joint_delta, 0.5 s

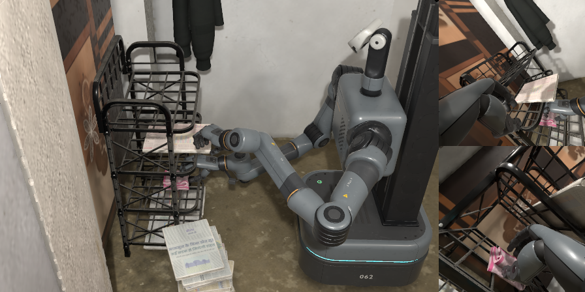R joints 10 12 -29 77 -72 -28 91, 665 -99 283, 69 -2 -73, 73 0 69, 30, tips 17 24 124, 26 70 125, 6 70 124, -15 70 121. L joints 42 71 -36 130 61 -41 26, 565 77 559, 31 -30 -90, -63 65 -43, 24, tips 17 -27 123, 25 -67 125, 6 -67 125, -14 -67 121. Torso joints 111. Camera 468 1401 1544, 4 -80 -59, -100 -4 -1

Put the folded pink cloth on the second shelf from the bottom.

R512505491491528494491501t500500500i500500500m500500500r500500500 L501500500500501500500501t500500500i500500500m500499500r500500500
